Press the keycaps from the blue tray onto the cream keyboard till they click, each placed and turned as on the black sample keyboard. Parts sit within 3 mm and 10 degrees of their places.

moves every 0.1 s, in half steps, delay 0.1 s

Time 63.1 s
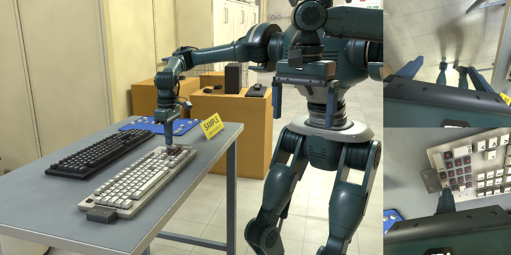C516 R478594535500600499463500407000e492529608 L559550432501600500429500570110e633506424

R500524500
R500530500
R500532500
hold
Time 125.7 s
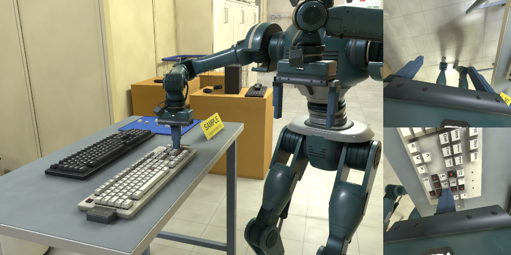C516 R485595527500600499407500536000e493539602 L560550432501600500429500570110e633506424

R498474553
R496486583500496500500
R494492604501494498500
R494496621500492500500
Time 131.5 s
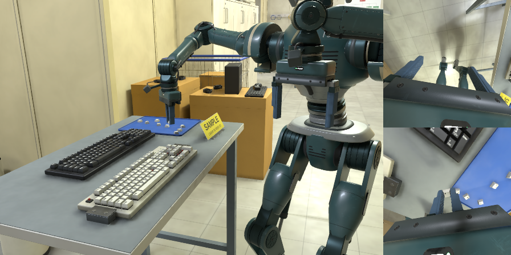C516 R477588578500600500463500593018e514507638 L559550432501600500429500570110e633506424

R495506370500558500500
R496508373500558500500
R497512380499554502500e451584402
R497514391499548502500e462562407
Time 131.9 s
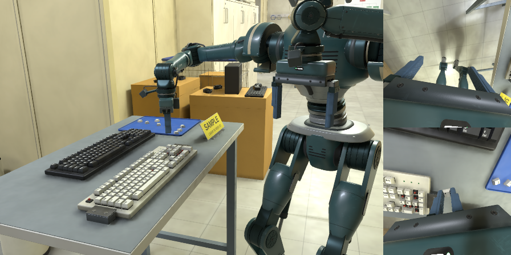C516 R477589551501600500503500600018e500529622 L559550432501600500429500570110e633506424

R499516413500538500500
R500516437500530500500
R500514463499520502500
R499510480499510502500
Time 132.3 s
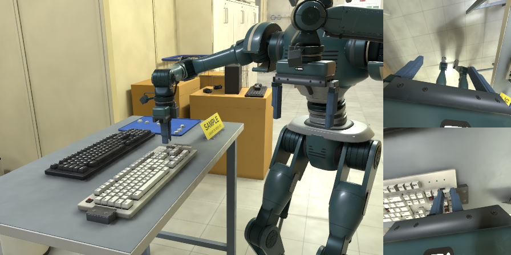C516 R476592532500600500534500594018e494540604 L559550431501600500429500570110e633505424

hold
hold
hold
hold
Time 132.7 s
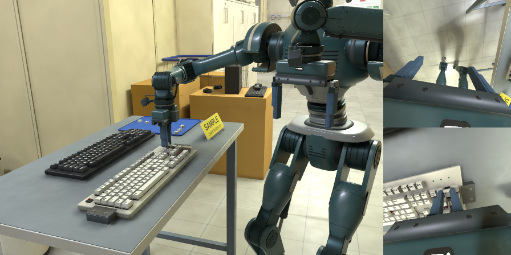C516 R476593530500600500536501593018e494541603 L559550432501600500429500570110e633505424

R500502500
hold
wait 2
R500504500500502500500
R502510501
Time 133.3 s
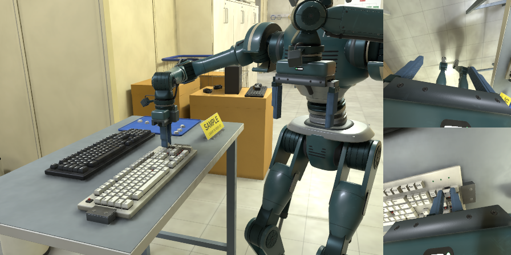C516 R476593530500600500536501593018e494541603 L559550432501600500429500570110e633505424

hold
hold
R500502500
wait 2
R500502500500500500510
R500502500500500500504
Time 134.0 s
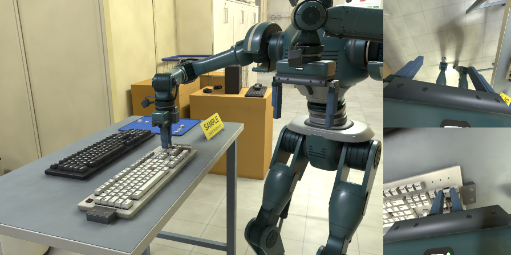C516 R476595530499600500537501593018e494541603 L559550432501600500429500570110e633505424

hold
hold
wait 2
R499496502
R499492502500500500479
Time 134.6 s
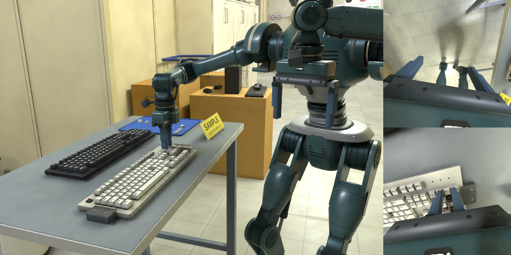C516 R476594530499600500537501593022e494541603 L559550432501600500429500570110e633505424

R500492500
hold
hold
R500502500
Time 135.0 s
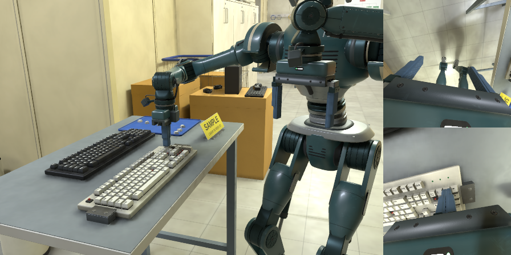C516 R476593530499600500537501593000e494541604 L559550432501600500429500570110e633505424

R500508500
R500518500
R500524500
R499530502
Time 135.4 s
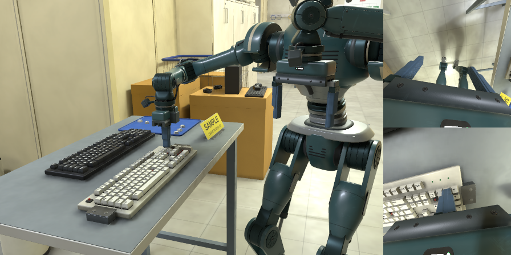C516 R476594530499600499537501593000e494541604 L560550432500600500429500570110e633505424

R499532502501500498500
hold
hold
hold
R500504500
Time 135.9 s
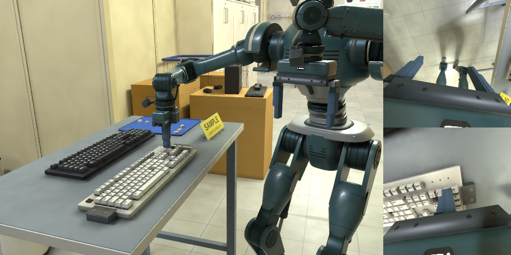C516 R476595530499600499537501593000e494541604 L560550432500600500429500570110e633505424

R498482504501500498523
R496472526501496498500
R493474555500492500500
R486488587500488500500
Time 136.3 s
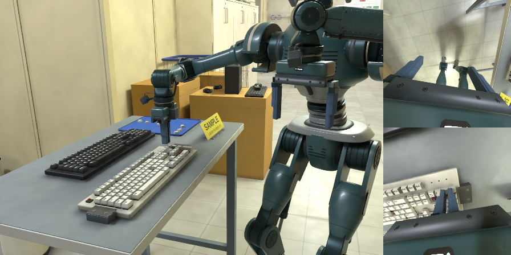C516 R476591534500600500535500594011e494540605 L559550431501600500428500570110e633506424

R479494608500486500500
R480498624500484500500
R481500631500482500500
R480502634500480500500
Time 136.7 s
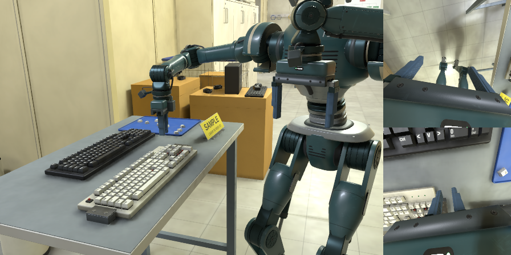C516 R471590561500600500523501597023e503523628 L559550432501600500429500570110e633505424

R477504635500482500500
R477506635500482500500
R478508634500482500500e550434536
R478510634500482500500
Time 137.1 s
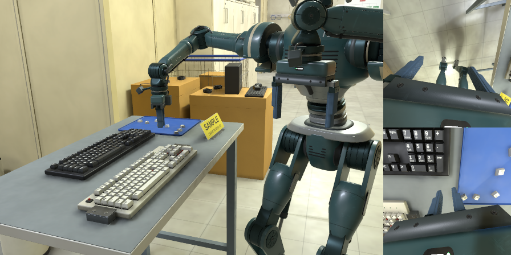C516 R467591585500600499512501599023e512508636 L559550432501600500429500570110e633505424

R478512634500482500500
R481514626502482501500
R482516612502482501500
R488514588500486500500
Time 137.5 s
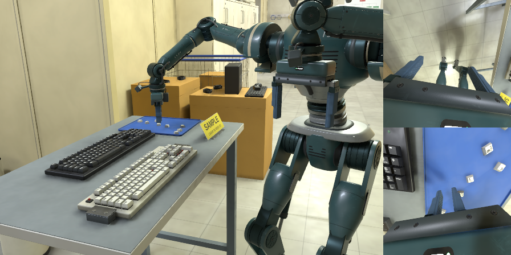C516 R463594612499600499499501600023e519500641 L559550432501600500429500570110e633505424

R490514567500490500500
R493510543502494501500
R495508522502496501500
hold
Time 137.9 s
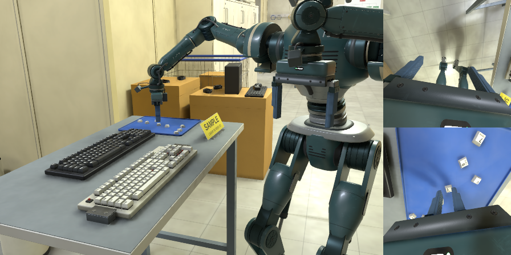C516 R461596624499600499493501600023e521499642 L559550432501600500429500570110e633505424

hold
R500500500
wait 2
R500510500
R503518499
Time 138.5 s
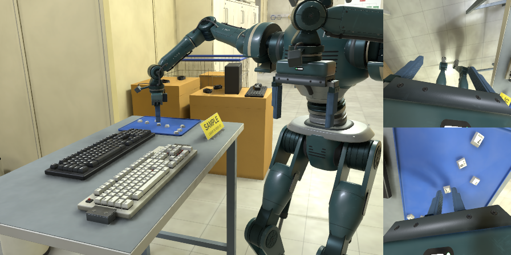C516 R461597625499600499492500600023e520499642 L559550432501600500429500570110e633505424

R503522499
R500522500
R500516500
R500508500
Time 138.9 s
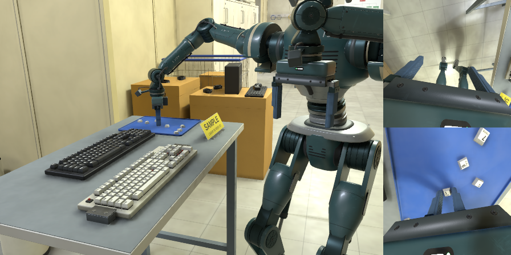C516 R461601625499600499492500600023e519501641 L559550432501600500429500570110e633505424

R500504500
R500502500
hold
R500502500500498500491
hold
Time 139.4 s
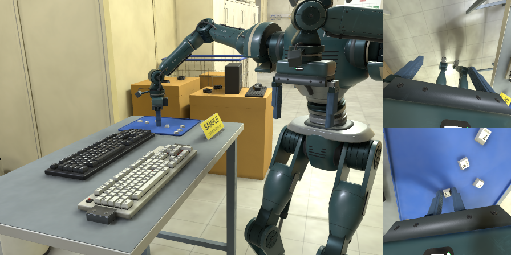C516 R461602625499600499492501600023e519502641 L559550432501600500429500570110e633505424

hold
hold
R500502500500500500496
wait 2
R500484500
R500468496500502500500
R505460476500504500500e513486505
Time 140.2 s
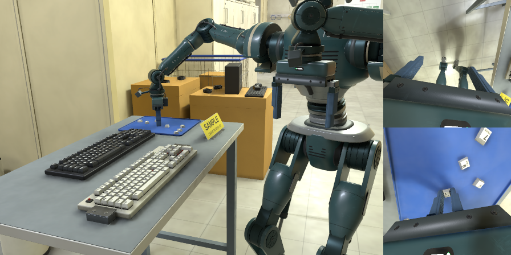C516 R461600625499600499492501600018e520500641 L559550432501600500429500570110e633506424

R512464451501506498500e511490505
R518468419500510500500e504496502
R522472392500514500500e493500495
R527476377498516499500
